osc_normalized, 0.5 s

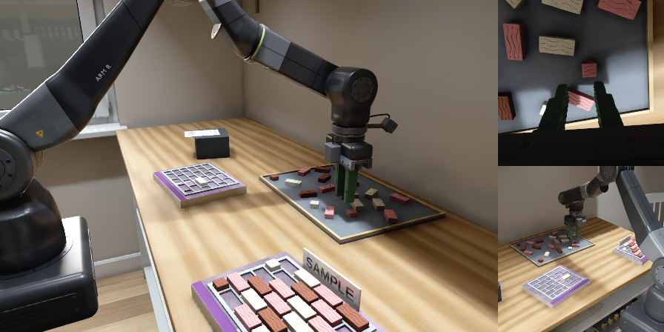R 679 -134 55, 0 0 -100, -18 -98 0, 28. Base. Camera 191 -702 370, 40 86 -32, 90 -43 -2

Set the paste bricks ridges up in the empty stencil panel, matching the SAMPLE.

[0.063, -0.070, -0.058, -0.005, 0.017, -0.007, 0.49, 0.000, 0.000, 0.000]
